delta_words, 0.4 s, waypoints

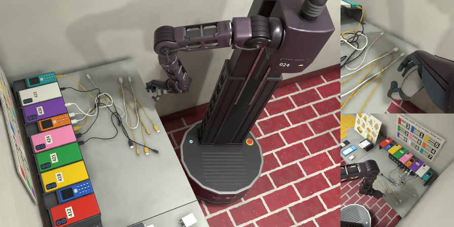R 82 1378 946, -35 91 -23, -55 0 84, 16, tips 14 20 91, 14 59 92, 5 37 62, -8 34 56, -18 33 50. Base. Camera 1450, 11 84 53, 99 -12 0

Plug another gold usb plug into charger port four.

R right 2 up 2 near 25 ccw 26t500500500i500500500m500500499l500500500 B500500500
